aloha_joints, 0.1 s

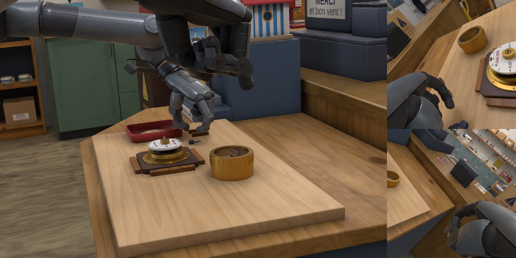R joints 59 87 -28 109 -87 74 -161, 516 -193 1085, 8 3 -100, 92 37 9, 0, tips 35 77 95, 30 110 120, 6 40 65, -13 38 60. L joints 85 83 -92 79 137 -51 -51, 634 388 886, 2 -3 -100, -67 74 -4, 14, tips 18 -25 107, 26 -67 109, 6 -44 74, -13 -40 66. Torso joints 538. Camera 383 -698 1195, 22 94 -26, 97 -24 -7
[1.486, 1.456, -1.612, 1.383, 2.384, -0.892, -0.886, 0.14, 0.018, -0.025, 0.107, 0.026, -0.067, 0.109, 0.006, -0.044, 0.074, -0.013, -0.040, 0.066, 1.037, 1.526, -0.486, 1.910, -1.515, 1.292, -2.816, 0.00, 0.035, 0.077, 0.095, 0.030, 0.110, 0.120, 0.006, 0.040, 0.065, -0.013, 0.038, 0.060, 0.538]

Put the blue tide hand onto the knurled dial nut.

[1.479, 1.486, -1.632, 1.445, 2.356, -0.821, -0.836, 0.11, 0.018, -0.027, 0.107, 0.026, -0.064, 0.108, 0.006, -0.044, 0.074, -0.013, -0.040, 0.065, 1.038, 1.527, -0.486, 1.911, -1.515, 1.292, -2.815, 0.00, 0.035, 0.077, 0.095, 0.030, 0.110, 0.120, 0.006, 0.040, 0.065, -0.013, 0.037, 0.060, 0.538]
